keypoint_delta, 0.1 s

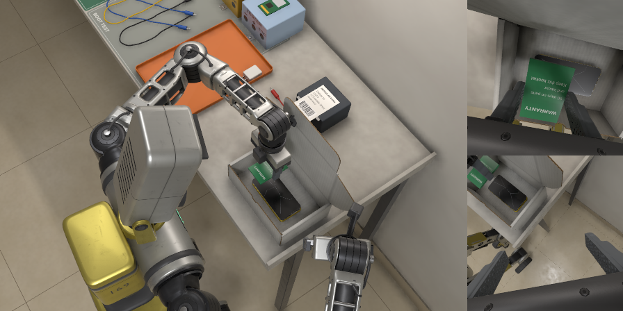R 217 1201 425, 3 91 42, 100 0 -8, 110. L 88 1338 693, -1 100 0, 55 0 -83, 58. Base. Camera 1450, 0 88 48, 100 0 0

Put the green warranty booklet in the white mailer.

R500500500 L500508500497500504502500496 B500500500
